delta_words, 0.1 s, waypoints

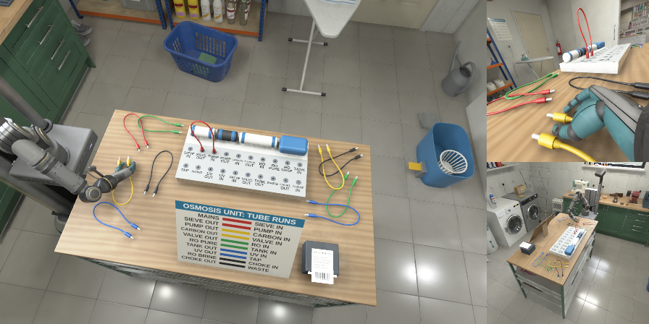R -477 1182 583, -11 55 83, 99 -1 14, 17, tips 14 19 104, 13 60 106, 6 36 63. Base. Camera 1191, 2 89 45, 100 -2 0

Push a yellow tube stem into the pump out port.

R down 2 away 1 ccw 1 close 7t498505500i499494500m500500500 B500500500
